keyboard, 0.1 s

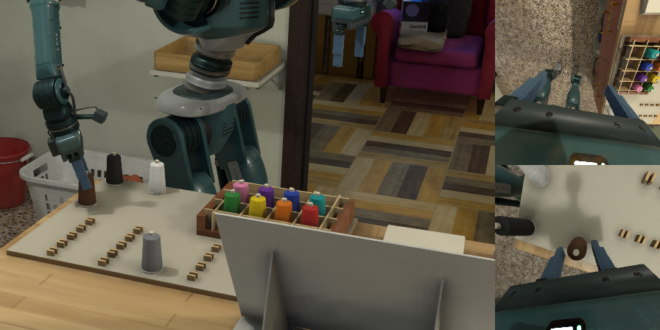R -337 698 1693, 30 95 7, 20 1 -98, 51. L 250 448 1880, 0 100 0, -51 0 -86, 110. Base. Camera 772, 1 36 93, 100 -3 0

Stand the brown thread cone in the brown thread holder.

R> x40
